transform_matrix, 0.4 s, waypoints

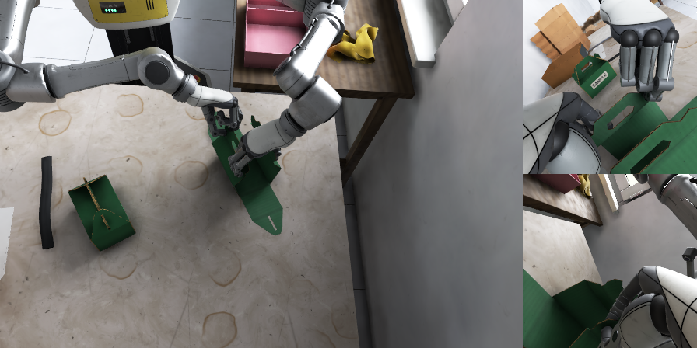R 614 199 126, 49 18 -85, -8 98 16, 0, tips 18 42 122, 19 60 124, 7 49 68, -11 46 60. L 693 254 118, -1 0 -100, -11 99 0, 82, tips 11 -3 135, 24 -104 137, 7 -100 136, -11 -102 131. Base. Camera 1163 76 944, -45 19 -87, 23 97 9
right matrix: -0.866 -0.078 0.494 0.614 0.012 0.984 0.177 0.199 -0.500 0.159 -0.851 0.126; gripper: 0.000; thumb: 0.018 0.042 0.122; index: 0.019 0.060 0.124; middle: 0.007 0.049 0.068; ring: -0.011 0.046 0.060
left matrix: -0.994 -0.105 -0.006 0.693 -0.105 0.994 -0.003 0.254 0.007 -0.003 -1.000 0.118; gripper: 0.082; thumb: 0.011 -0.003 0.135; index: 0.024 -0.104 0.137; middle: 0.007 -0.100 0.136; ring: -0.011 -0.102 0.131
base: 0.000 0.000 0.000

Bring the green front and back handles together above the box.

right matrix: -0.867 -0.078 0.493 0.593 0.017 0.982 0.186 0.194 -0.498 0.170 -0.850 0.166; gripper: 0.007; thumb: 0.017 0.034 0.122; index: 0.018 0.067 0.124; middle: 0.007 0.048 0.076; ring: -0.011 0.044 0.068
left matrix: -0.994 -0.105 -0.005 0.693 -0.105 0.994 -0.007 0.252 0.005 -0.006 -1.000 0.118; gripper: 0.048; thumb: 0.012 -0.028 0.133; index: 0.024 -0.089 0.136; middle: 0.007 -0.089 0.135; ring: -0.011 -0.096 0.131
